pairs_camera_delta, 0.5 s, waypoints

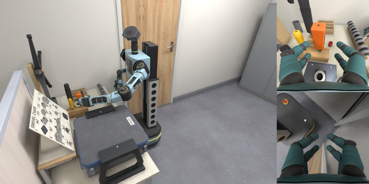R -256 -35 2005, -11 96 26, -92 -20 35, 20, tips 19 -18 131, 19 18 131, -19 18 131, -19 -18 131. L -499 70 1411, -46 -2 89, 85 -30 43, 68, tips 19 42 131, 19 -42 131, -19 -42 131, -19 42 131. Base. Camera 1635, -2 -85 -52

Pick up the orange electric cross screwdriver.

R: position x=+0 y=+0 z=+0 rotation rx=+0.0 ry=+0.0 rz=+0.0 grip=+1 index index_x=+0 index_y=+0 index_z=+0 middle middle_x=+0 middle_y=+0 middle_z=+0 ring ring_x=+0 ring_y=+1 ring_z=+0 | L: position x=-14 y=+5 z=-3 rotation rx=+2.2 ry=-1.3 rz=+1.2 thumb thumb_x=+0 thumb_y=+0 thumb_z=+0 index index_x=+0 index_y=+0 index_z=+0 middle middle_x=+0 middle_y=+0 middle_z=+0 ring ring_x=+0 ring_y=+0 ring_z=+0 | base forward=+0 left=+0 turn_left=+0.0
